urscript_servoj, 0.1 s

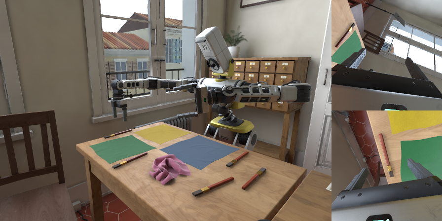R joints 95 52 -91 60 91 -94 9, 534 -428 852, 0 0 -100, 2 100 0, 110. L joints 105 57 -101 107 55 -11 -40, 582 122 1035, 74 -65 -15, 19 -1 98, 110. Torso joints 273. Base. Camera 1200 690 1210, -67 -70 -24, -72 69 -1
servoj([1.6541, 0.9157, -1.5954, 1.0453, 1.5965, -1.6334, 0.1545]) # right
rq_move(0) # right
servoj([1.8294, 0.9980, -1.7643, 1.8643, 0.9596, -0.1858, -0.6897]) # left
rq_move(0) # left
set_torso([0.273])
set_base([0.000, 0.000, 0.0000])

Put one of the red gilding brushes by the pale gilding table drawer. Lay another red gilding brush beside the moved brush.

servoj([1.7824, 1.0793, -1.7229, 1.9624, 1.1667, -0.4593, -0.4164]) # left
